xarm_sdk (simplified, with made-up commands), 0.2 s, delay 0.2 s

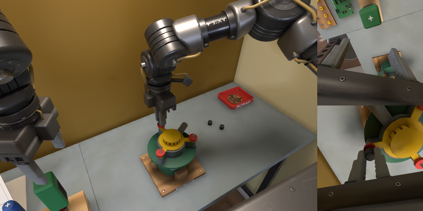R 503 51 976, 0 0 -100, -100 -7 0, 16. L 385 345 1094, 0 0 -100, 90 -43 0, 74. Camera 70 231 1432, 71 -29 -65, -41 -91 -4
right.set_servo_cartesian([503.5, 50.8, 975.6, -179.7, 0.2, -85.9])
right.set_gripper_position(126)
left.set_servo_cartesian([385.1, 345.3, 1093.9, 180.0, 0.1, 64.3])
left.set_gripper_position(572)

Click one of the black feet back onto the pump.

right.set_servo_cartesian([503.5, 50.9, 962.3, -179.8, 0.2, -85.9])
right.set_gripper_position(1)
left.set_servo_cartesian([385.4, 345.6, 1093.8, 180.0, 0.1, 64.2])
